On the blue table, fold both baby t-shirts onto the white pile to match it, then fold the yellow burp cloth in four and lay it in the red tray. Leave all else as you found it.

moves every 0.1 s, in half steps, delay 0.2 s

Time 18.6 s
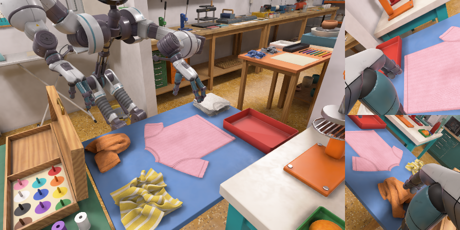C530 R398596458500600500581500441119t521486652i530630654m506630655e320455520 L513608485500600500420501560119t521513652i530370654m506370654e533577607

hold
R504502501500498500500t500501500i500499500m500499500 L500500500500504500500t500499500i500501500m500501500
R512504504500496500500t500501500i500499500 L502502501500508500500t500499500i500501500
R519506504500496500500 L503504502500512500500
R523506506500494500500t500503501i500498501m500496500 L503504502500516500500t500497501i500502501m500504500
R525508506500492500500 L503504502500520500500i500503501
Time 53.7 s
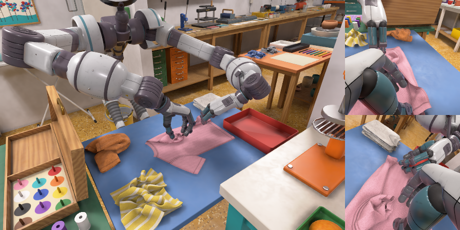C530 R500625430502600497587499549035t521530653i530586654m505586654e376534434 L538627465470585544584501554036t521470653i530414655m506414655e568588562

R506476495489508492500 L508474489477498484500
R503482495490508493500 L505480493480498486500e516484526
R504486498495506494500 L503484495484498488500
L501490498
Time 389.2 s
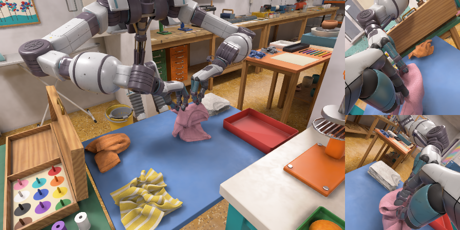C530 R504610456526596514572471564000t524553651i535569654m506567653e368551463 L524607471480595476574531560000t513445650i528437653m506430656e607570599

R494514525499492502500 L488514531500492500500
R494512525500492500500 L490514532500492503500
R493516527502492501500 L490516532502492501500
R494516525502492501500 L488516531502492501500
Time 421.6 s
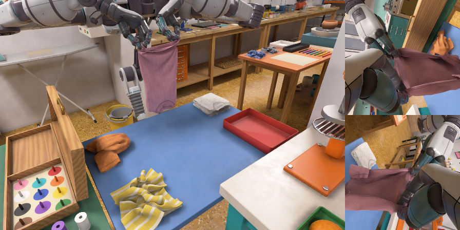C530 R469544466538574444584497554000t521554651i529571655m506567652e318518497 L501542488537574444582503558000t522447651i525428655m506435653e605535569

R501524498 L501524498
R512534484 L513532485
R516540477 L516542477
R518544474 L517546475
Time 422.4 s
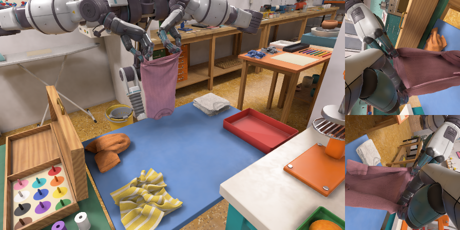C530 R470556464538574444584497554000t521554651i529571655m506567652e318519497 L503554486538575445581502558000t522447651i525428655m506435653e605543572

R525536464 L525538464502500504500
R524536463503500502500 L527536462502500504500
R525536461503502502500 L527536462505500503500e504512512
R525534461505500503500 L524538463505502503500e503510510
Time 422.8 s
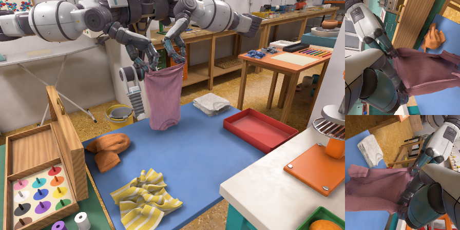C530 R475564457537576447584497554000t521554651i529571655m506567652e323523490 L508562479536577447581501558000t522447651i525428655m506435653e606548575

R525536461505500503500e533512467 L525540461503500502500e501514508
R525540461505500503500 L527542462505500503500
R528538461505500503500 L528538461505500503500
R527542462507500505500 L527542462507500505500
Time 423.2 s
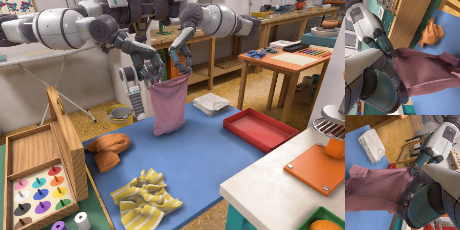C530 R481574448534579450584497554000t521554651i529571655m506567652e330527483 L514572469534580450581501558000t522447651i525428655m506435653e606551577

R525540461505500503500 L527544462507500505500
R525542461505500503500 L525542461504500505500
R526542460507502505500 L525542461504500505500
R526540460507502505500 L527542462507500505500
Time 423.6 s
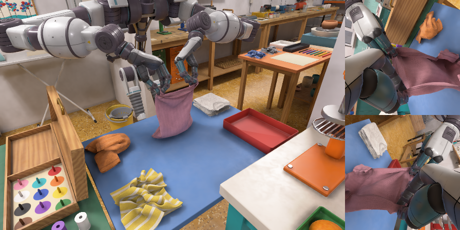C530 R487583439532582453584498554000t521554651i529571655m506567652e338531477 L520581461532583455581501558000t522447651i525428655m506435653e605554577

R525542461505500503500 L527544462507500505500
R525542461505500503500e539516476 L527544462507500505500
R525542461507500505500e546514473 L525542461507500505500
R526540460507500505500 L525540461507500505500
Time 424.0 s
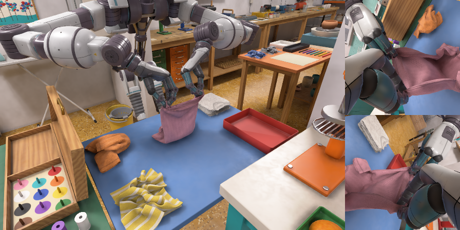C530 R492592431529586458584498553000t521554651i529571655m506567652e347535471 L525590453529586459581501558000t522447651i525428655m506435653e603557576

R527542462507500505500 L527542462507500505500
R525542461505500506500 L527542462507500505500e490506486
R525540464507500505500 L525542464505500506500e489504485
R525540464507500505500 L524542466507500505500
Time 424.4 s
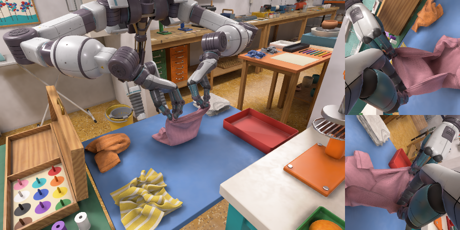C530 R497601423526589462584498554000t521554651i529571655m506567652e356539466 L530599445526589463581501559000t522447651i525428655m506435653e601559573

R524538463507500505500 L524540466507500505500
R524538463507502505500 L523540465507500505500
R523538465507502505500 L523540465507500505500
R523538465507500505500 L523538467507500505500
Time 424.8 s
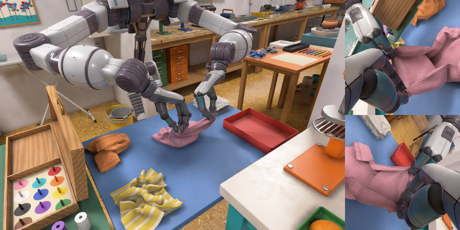C530 R503610415523592467584498553000t521554651i529571655m506567652e366544462 L535608438522592468581501558000t522447651i525428655m506435653e598560569

R523538467507500505500e549514486 L523536467507500505500
R523536467507500507500 L523536467507500505500
R520532468507500507500 L520534468508500506500
R521534471508500506500 L519534469510500507500
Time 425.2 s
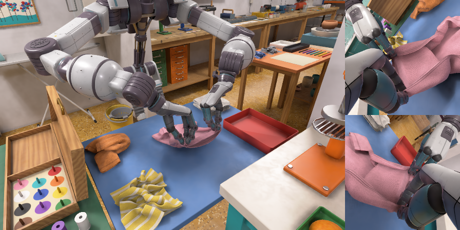C530 R507619408519594473585498553000t521554651i529571655m506567652e377549459 L540617430519595473581500558000t522447651i525428655m506435653e593563563

R519534469508500506500 L518534471508500506500
R518532471508500506500 L518534474508500506500
R520530472508502506500 L517532475508500506500
R518528474508502506500 L517528475508500506500
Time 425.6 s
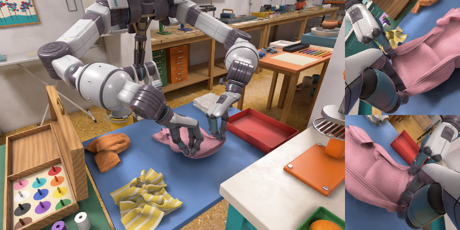C530 R511626402515597479585499553000t521554651i529571655m506567652e389552456 L544624424514597480581501558000t522447651i525428655m506435653e587565557

R517528475507500507500 L515528476508500506500
R513526478507500507500 L513526478509500504500
R514524480507500505500e551502497 L512524479508498503500
R508514489505500503500 L508514489
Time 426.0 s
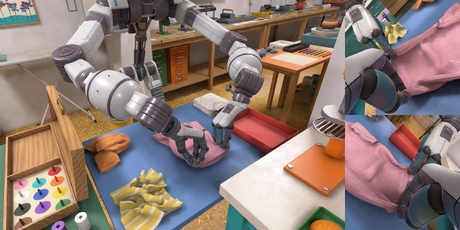C530 R515632397510598485585499553000t521554651i529571655m506567652e401556455 L548631419509599486582501558000t522447651i525428655m506435653e580567550

hold
R499500502 L502500501500500500500
hold
hold
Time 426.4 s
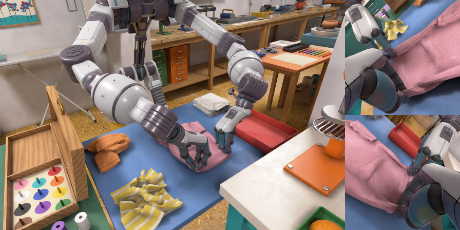C530 R516635395508599489585499553000t521554651i529571655m506566652e409556455 L549633417508599489581500559000t522447651i525428655m506435653e576567546

hold
L500500500
R501500498
hold
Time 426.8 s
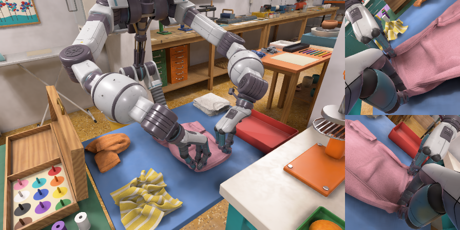C530 R516635395508599488585499553000t521554651i529571655m506566652e409556455 L549633417508599489581500558000t522447651i525428655m506435653e575567546

hold
hold
hold
R502502494502500501500 L505502496502500501500
R506504492503500502500 L507504493503500502500
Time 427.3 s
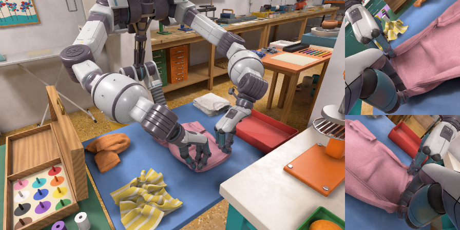C530 R516635395508599488585499553000t521554651i529571655m506566652e409556455 L549633417508599489581500558000t522447651i525428655m506435653e575567546

R510508490505502503500 L510506490505500503500
R511508488505502506500 L512508489505500503500
R509506487504500505500 L514506488505500503500
R507504490503500502500 L509504491505500503500
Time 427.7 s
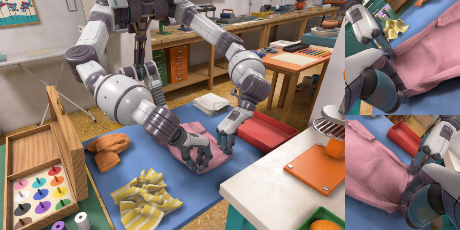C530 R517636394506599491585499552000t521554651i529571655m506566652e413556455 L551634416506599492581500558000t522447651i525428655m506435653e573567544

R502504494503500502500 L505502496
R501500498
R502498501499500502500
hold
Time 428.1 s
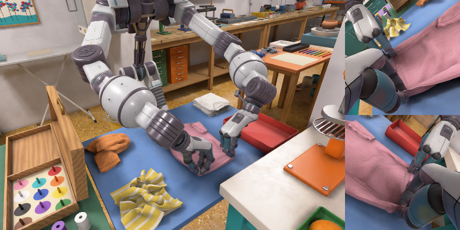C530 R518637392504600494585500553000t521554651i529571655m506566652e420557455 L552635414504600494581500558000t522447651i525428655m506435653e569566540

hold
R504498501503500500500m501492497
R509498501506500502500t503519492i500482493m501495498
R512496504506500502500t501501499i500494497m500503500
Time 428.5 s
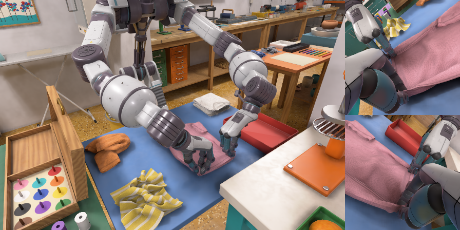C530 R518637392504600494585500552000t521553651i529571655m506566652e420556455 L552635414504600494581500558000t522447651i525428655m506435653e569565540

R511496505504498501500t500493502i500499500m500505502
R508498506506498499500t500487503i500504500m500509502
R506498502507500497500i500503501m500506502
R506498502505500496500t500490501i500506500m500505500
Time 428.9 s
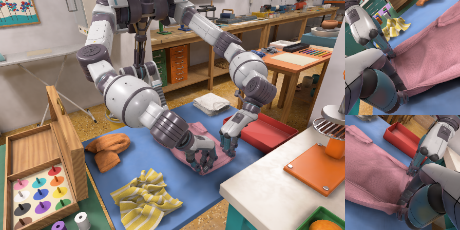C530 R521636393503600498585499553001t521549652i530571654m506570654e424556455 L552635414504600494581500559000t522447651i525428655m506435653e569565540

R508498503505500496500t500499500i500501500m499500500
R507498505505500496500t500498500i500503500m500503500
R507498505505500496500t500500499i500501500m500501500
R507498505505500496500t500496500i500505500m500505500
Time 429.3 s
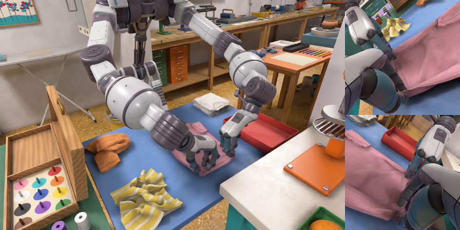C530 R522636394506600502585494553015t521540653i530575655m505576654e427557456 L552635414504600494581500558000t522447651i525428655m506435653e569565540

R509496504505500496500t500499500i500501500m500501500
R511496505503500495500t500496500i500504500m500503500
R511496508503500495500t500498500i500501500m500501500
R511498508503500495500t500495500i500505500m500505500
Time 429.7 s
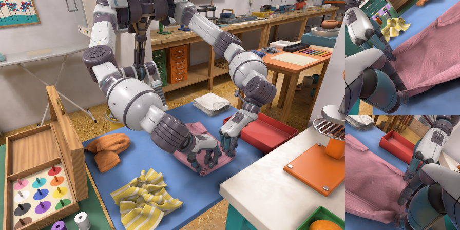C530 R524635395509599506585490552021t521537653i530579655m506579655e429558456 L552635414504600494581500558000t522447651i525428655m506435653e569565540

R513496506503500495500t500499500i500501500m500501500
R513496509505500493500t500496500i500504500m500504500
R513496509t500497500i500503500m500503500
R508498506502500497500
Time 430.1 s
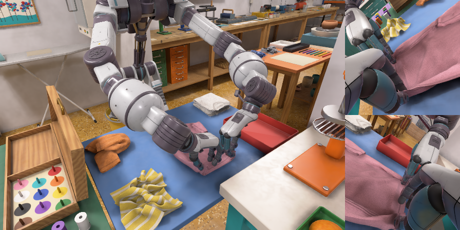C530 R527634397512599508584485552027t521534653i530582655m506582655e430559457 L552635414504600494581500558000t522447651i525428655m506435653e569565540

hold
hold
hold
hold
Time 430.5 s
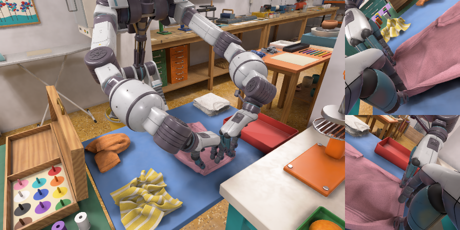C530 R528634398515598510584482552033t521531653i530585655m506585655e431560457 L552635414504600494581500558000t522447651i525428655m506435653e569565540

R494486501499500502500
R492472501497500505500e471478489
R488460504495500507500
R487458508495500507500
R485466514495500507500
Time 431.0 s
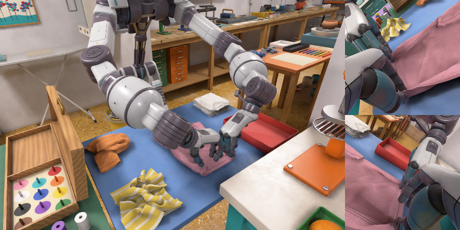C530 R527630398512599508584485552033t521531653i530585655m506585655e427558456 L552635414504600494581500558000t522447651i525428655m506435653e569565540

R486476520497502505500
R485482531497504505500
R482484546498504506500
R479486561499502504500e430486499
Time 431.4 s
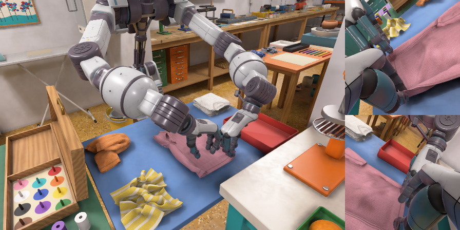C530 R524624401508600504585491551033t521531653i530585655m506585655e418554454 L552635414504600494581500558000t522447651i525428655m506435653e569566540

R479488571498504503500e427484500
R479490578497504505500e430486502
R483494583498504506500e438488505
R488496580499504504500e451490504
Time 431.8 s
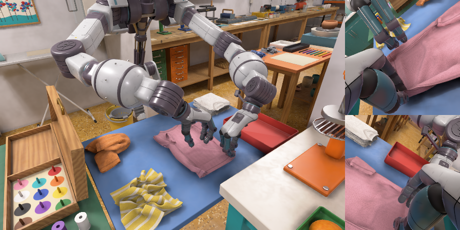C530 R520621414504600501587496549033t521531653i530585655m506585655e403551454 L552635414504600494581500558000t522447651i525428655m506435653e569565540

R492498573499504504500e462490505
R497502567e473494503
R502506563
R507514559
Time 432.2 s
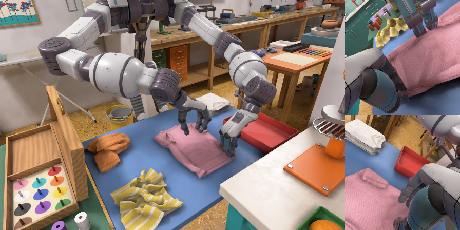C530 R517620431500600499589500547033t521531653i530585655m506585655e392548455 L552635414504600494581500558000t522447651i525428655m506435653e569566540

R514516556
R518518554
R517520552i500499500m500499500
R519520545
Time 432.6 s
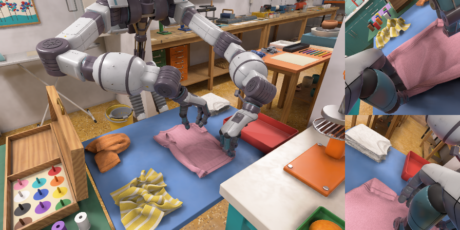C530 R519623443500600499589500547033t521531653i530585655m506585655e389549455 L552635414504600494581500558000t522447651i525428655m506435653e569566540

R520520541e513504499
R517518534
R513514526500500500500t500501500
R508510516
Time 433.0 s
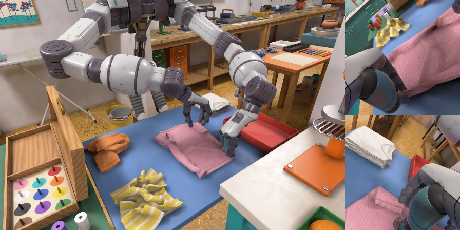C530 R523627453500600500588500547032t521531653i530584655m506584655e391551455 L552635414504600494581500558000t522447651i525428655m506435653e569566540

hold
R500500500
hold
hold
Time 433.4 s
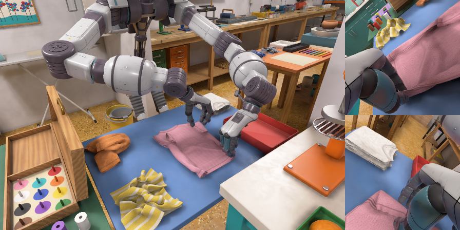C530 R525628456500600500588500547032t521532653i530584655m506584655e393551455 L552635414504600494581500558000t522447651i525428655m506435653e569565540

hold
hold
R502498501
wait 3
R501502506499502502500
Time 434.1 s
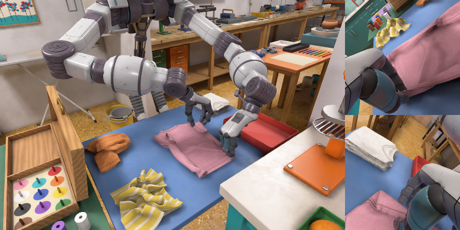C530 R525628456500600500588500547031t521532653i530584655m506584655e393551455 L552635414504600494581500558000t522447651i525428655m506435653e569565540

R502502514500506503500t500499500i500501500m500501500
R506506519499508504500
R506510519498510503500
R506514519498512503500
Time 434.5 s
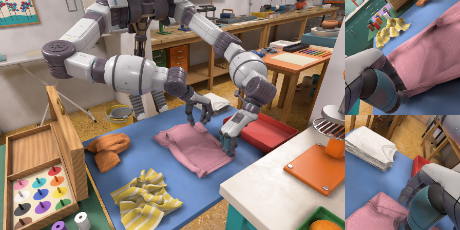C530 R525628458499600500590501544032t521532653i530585655m506585655e393551455 L552635414504600494581500558000t522447651i525428655m506435653e569565540

R502516514499512504500
R501518508499508504500
R500522503499504502500
R499524502
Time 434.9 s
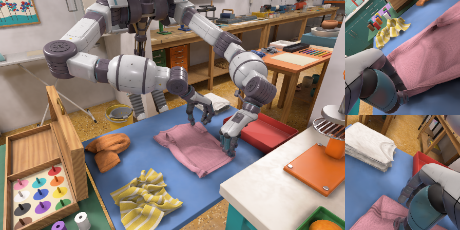C530 R526631461496600499593505537033t521531653i530585655m506585655e394551455 L552635414504600494581500558000t522447651i525428655m506435653e569565540

R497522500
R500512500
hold
hold
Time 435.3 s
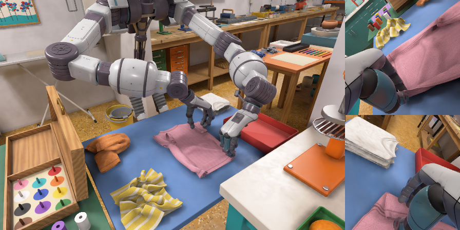C530 R526636462495600499593505536033t521531653i530585655m506585655e395553455 L552635414504600494581500558000t522447651i525428655m506435653e569566540

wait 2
R498502499
R498504499
R500504500
R500504500
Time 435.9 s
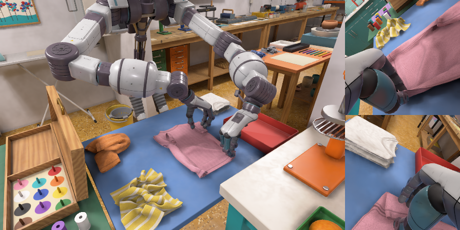C530 R526636462495600498593505536033t521531653i530585655m506585655e395554456 L552635414504600494581500558000t522447651i525428655m506435653e569565540

R500504500
R500504500
R500504500
R500504500
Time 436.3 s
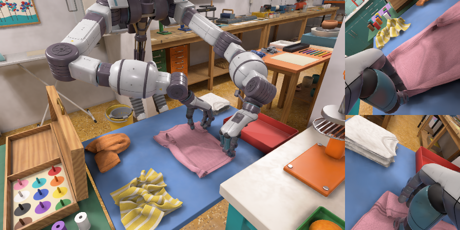C530 R526637461495600498593505536033t521531653i530585655m506585655e395554456 L552635414504600494581500558000t522447651i525428655m506435653e569565540

R500504500
hold
R500504500
hold
